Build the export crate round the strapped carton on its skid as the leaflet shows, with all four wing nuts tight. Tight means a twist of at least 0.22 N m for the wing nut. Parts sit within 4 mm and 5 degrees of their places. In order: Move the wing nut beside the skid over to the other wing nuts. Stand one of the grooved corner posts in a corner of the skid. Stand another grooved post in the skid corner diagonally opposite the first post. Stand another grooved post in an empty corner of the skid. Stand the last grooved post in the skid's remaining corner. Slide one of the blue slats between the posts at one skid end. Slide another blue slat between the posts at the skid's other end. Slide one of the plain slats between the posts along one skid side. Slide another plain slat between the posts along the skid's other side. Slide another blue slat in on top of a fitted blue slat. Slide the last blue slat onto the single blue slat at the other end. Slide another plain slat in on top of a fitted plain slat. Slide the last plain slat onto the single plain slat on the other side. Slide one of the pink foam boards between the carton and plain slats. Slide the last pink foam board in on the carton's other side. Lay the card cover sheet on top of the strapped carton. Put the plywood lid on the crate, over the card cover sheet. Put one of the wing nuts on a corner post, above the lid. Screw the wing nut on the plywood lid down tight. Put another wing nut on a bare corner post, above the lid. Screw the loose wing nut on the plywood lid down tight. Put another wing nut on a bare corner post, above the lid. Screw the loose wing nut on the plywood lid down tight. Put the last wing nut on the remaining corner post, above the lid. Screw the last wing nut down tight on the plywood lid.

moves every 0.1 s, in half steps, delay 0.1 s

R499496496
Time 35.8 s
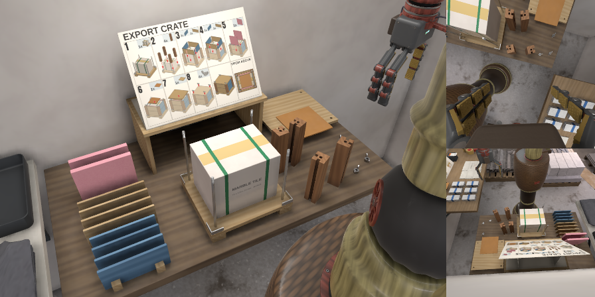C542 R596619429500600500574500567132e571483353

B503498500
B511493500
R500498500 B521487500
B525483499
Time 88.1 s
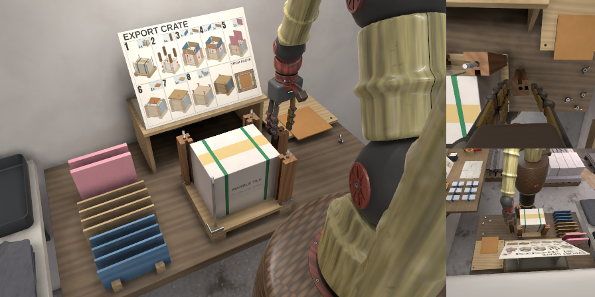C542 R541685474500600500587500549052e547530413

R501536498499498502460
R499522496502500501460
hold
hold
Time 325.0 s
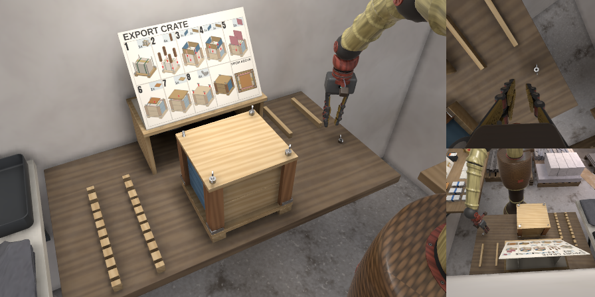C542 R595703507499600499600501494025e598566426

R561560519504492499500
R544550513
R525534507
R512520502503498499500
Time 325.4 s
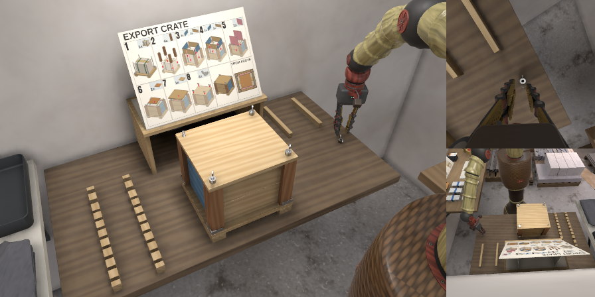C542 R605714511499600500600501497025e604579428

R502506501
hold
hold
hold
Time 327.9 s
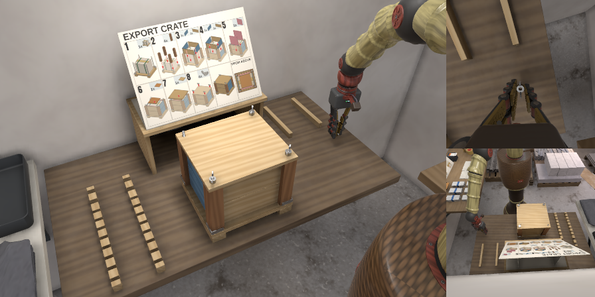C542 R594709506500600501594500533015e596567426

R400400459498412499500
R399400456496412499500
R399400456496410499500
R399400456497410501500
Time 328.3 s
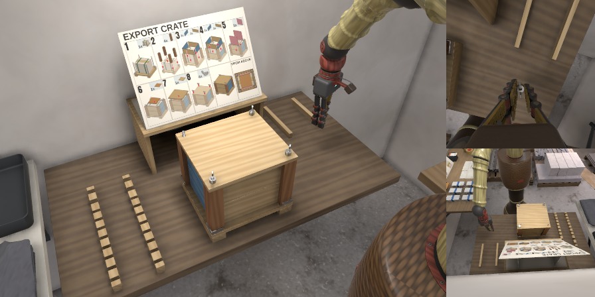C542 R574690498501600501559499580015e584547419

R399402456497410501500
R399402456497410501500
R397404456498410499500
R395408455498410499500
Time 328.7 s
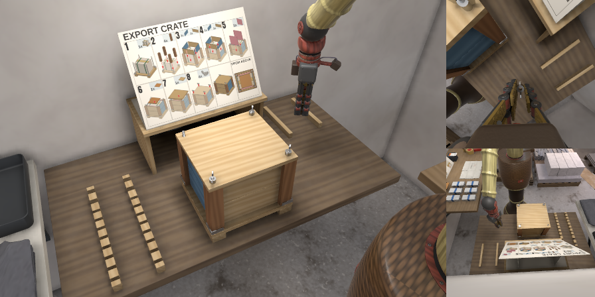C542 R557673491500600501509499600015e577535413

R389420453498410499500
R385434452497410501500
R380452450497410501500
R376466448497412501500
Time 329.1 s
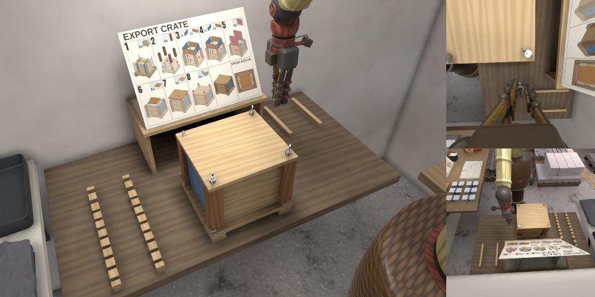C542 R535658482501600501449500586015e567524404

R372480447498412499500
R368488446499412502500
R367494445499410502500
R367496443499412502500
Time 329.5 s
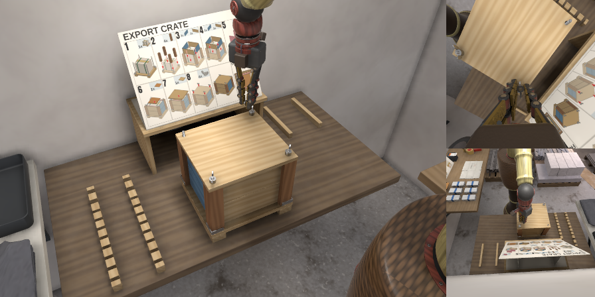C542 R510653472501600500409501540015e554524397

R371498445499414502500
R375502446501416503500
R389508453501424503500
R408516460499436502500
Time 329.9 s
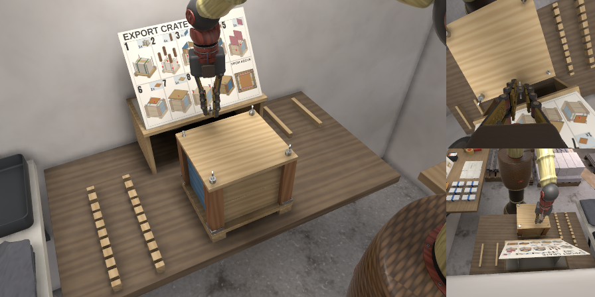C542 R480654459501600500403501474015e537529391

R433520473499452502500
R453522482499466502500
R476520490499482502500
R492514493499492502500
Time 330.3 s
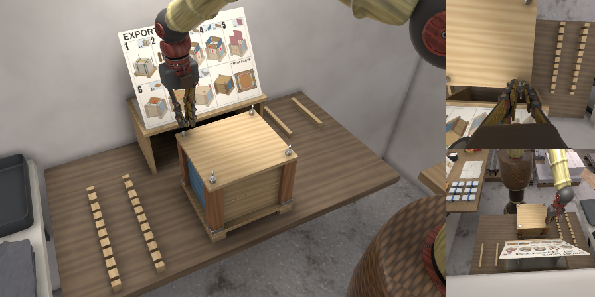C542 R468658454501600500415501447015e532534390

R501506498
hold
hold
hold
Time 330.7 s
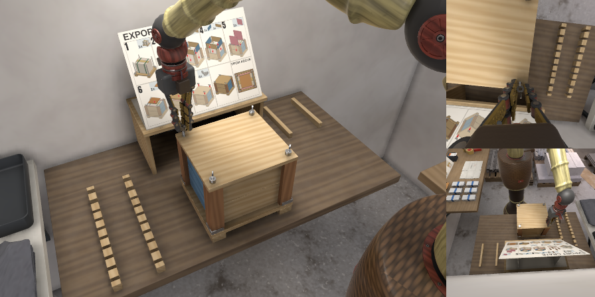C542 R466661453500600500417500444015e531536390

hold
hold
R506498502
hold
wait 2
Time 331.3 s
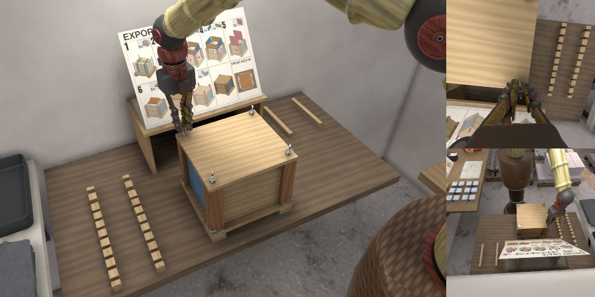C542 R466661454500600500417500444015e531537390

hold
hold
R504496499
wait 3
R503500499
R503504499
R503506499
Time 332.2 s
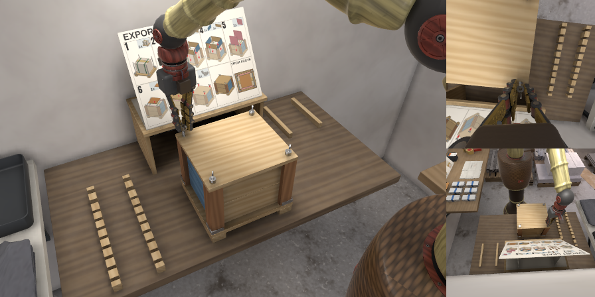C542 R466661454500600500417500444015e530537390

R503504499
R503504499
R504504499
R504506499
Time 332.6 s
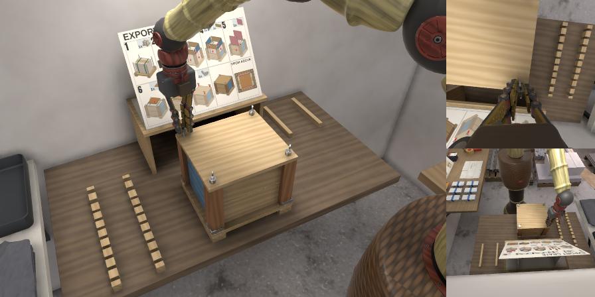C542 R466663454500600500417500444015e530538390

R504506499
R504508499
R503506499
hold
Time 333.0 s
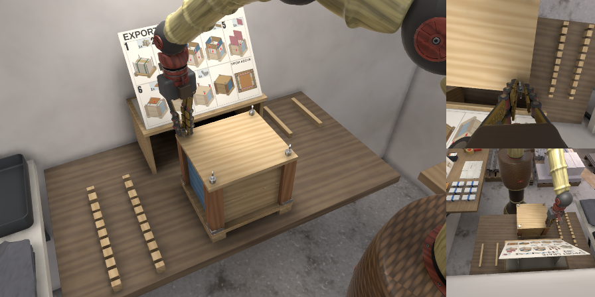C542 R466665454500600500417500444015e530539391

hold
R504498501499546502500
R504498501499592502500
R504498501500618500500
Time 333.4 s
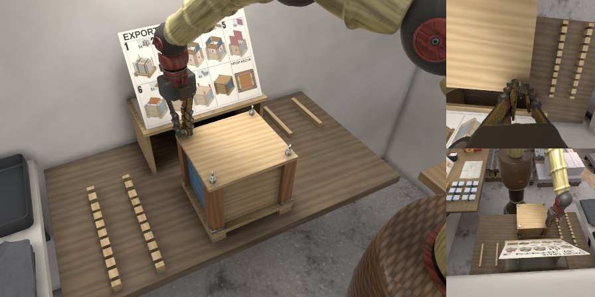C542 R466665454500600500408500461015e530539391

R504498499500620500500
R504498499500622500500
R504498499500622500500
R504498499500620500500
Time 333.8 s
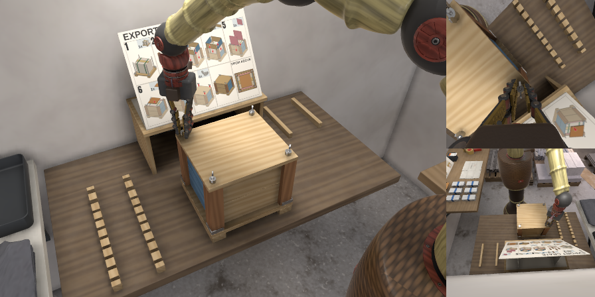C542 R466665454500600500409500542015e530539391

R504498499500620500500
R504498499500622500500
R504498499500614500510
R504498499500574500500
